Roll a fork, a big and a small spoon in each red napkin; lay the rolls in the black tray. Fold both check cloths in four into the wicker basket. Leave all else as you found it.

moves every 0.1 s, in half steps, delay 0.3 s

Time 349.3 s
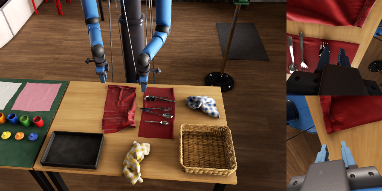C545 R430771554501600500490500400034e414708632 L500772529499600500510500599024e528711603

R459492475 L546498433
R461492474 L544502436
R465494475 L536512446
R471494482 L526522461
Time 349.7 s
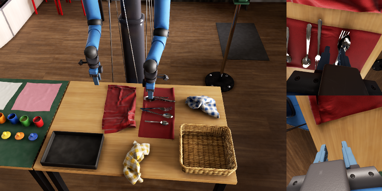C545 R421770549500600500490500400038e418709629 L509772516500600501510500599024e526712595

R479496489 L512526481
R486498493498500500503 L502522493
R493498496 L500512498
hold
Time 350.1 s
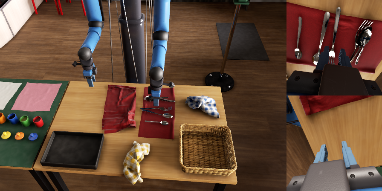C545 R414769544500600500490500400038e420710624 L516777505500600501510499599027e525710583

hold
hold
hold
hold
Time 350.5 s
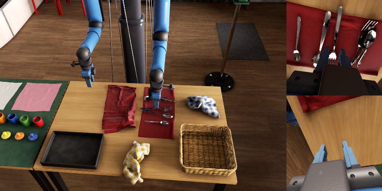C545 R413768544500600499490499400041e420710624 L515778504500600500510500599027e525710583

L500506500
L498512500500500500496
L499520502
L500526502500500500495
L500526500
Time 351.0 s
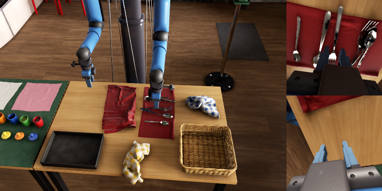C545 R413768544500600499490499400041e420710624 L515780504500600500510500599027e524710583

L500520500
L499514502
L499510502
hold
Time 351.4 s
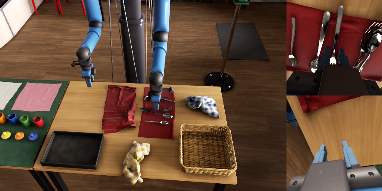C545 R413768544500600499490499400041e420710624 L515785504500600500510500599022e524710582

hold
L502498500500500500478
L500500500
L500500500
hold
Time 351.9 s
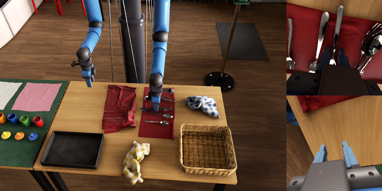C545 R413768544500600499490499400041e420710624 L515786505500600500510500599022e524710582

hold
hold
hold
hold
hold
